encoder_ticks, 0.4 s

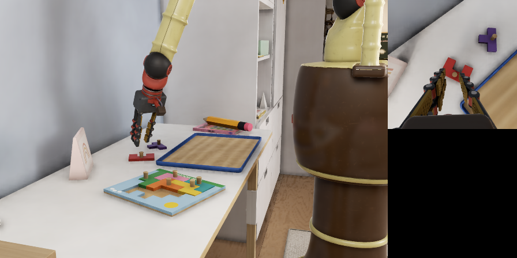R joints -30 57 8 93 108 -24 -51, 664 246 86, 39 -23 -89, -52 -86 -1, 30. Torso joints 249. Camera -53 1347 400, 42 -88 -22, -91 -42 -1
1702,2692,2134,3109,3281,1770,1465,30,249

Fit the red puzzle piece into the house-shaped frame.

1718,2711,2146,3087,3232,1778,1489,30,249
